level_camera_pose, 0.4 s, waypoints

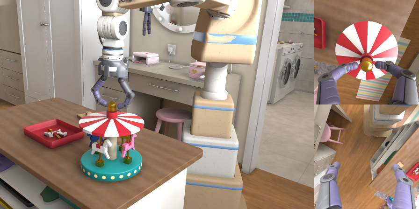R -50 84 1526, 0 100 0, -14 0 -99, 126, tips 0 -74 146, 0 74 147. L -121 272 818, 0 100 0, 93 0 -37, 36, tips 0 27 130, 0 -26 130. Base. Camera 1177, 2 30 95, 100 -5 0
R488521632500600500486500401126t500500500i500500500 L470568455500600500593500463036t500500500i500500500 B500500500

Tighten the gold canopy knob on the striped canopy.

L470568455499600500588500547037
